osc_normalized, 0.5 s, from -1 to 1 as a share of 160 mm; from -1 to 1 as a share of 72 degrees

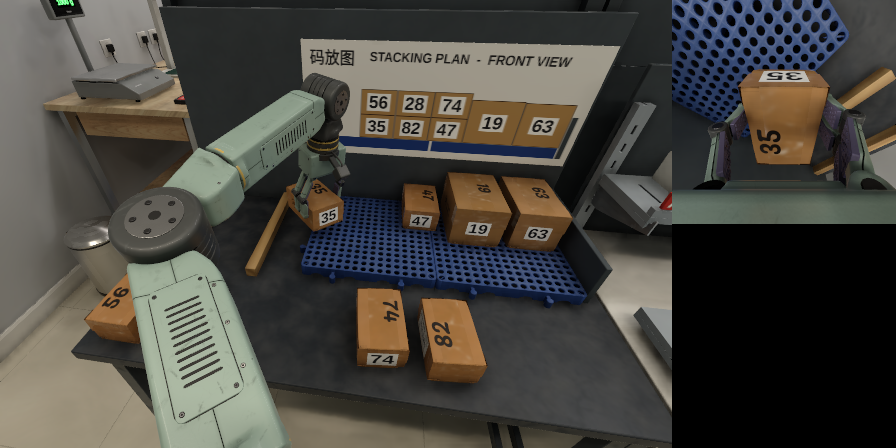R 861 21 939, 11 7 -99, -53 85 0, 82. Base. Head -1 38. Camera 243 -2 1353, 79 -2 -61, -2 -100 0

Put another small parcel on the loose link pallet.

[0.329, -0.242, -0.112, 0.000, -0.002, -0.491, -0.32, 0.000, 0.000, 0.000, 0.000, 0.000]
